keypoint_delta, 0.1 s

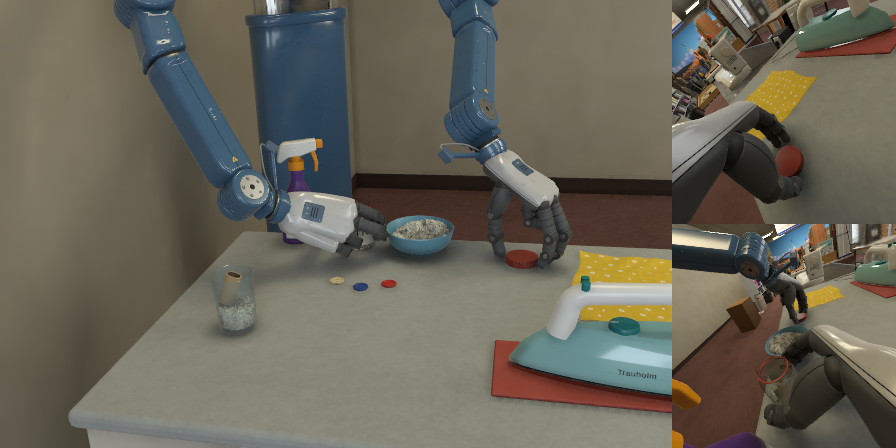R 11 541 1403, 37 58 73, 89 0 -45, 82, tips 22 15 177, 34 118 178, 9 118 178, -14 57 94, -30 55 85. L 334 564 1281, 0 100 0, -80 0 59, 69, tips 21 -21 177, 33 -112 178, 9 -112 178, -14 -57 94, -30 -55 85. Camera 1468, -2 36 93, 100 5 0

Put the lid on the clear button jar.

R500500500504500497495500502t500504500i500497500m500497500r500500500l501500500 L500500500504500498497500503t500500500i500500500m500501500r500500500l500500500
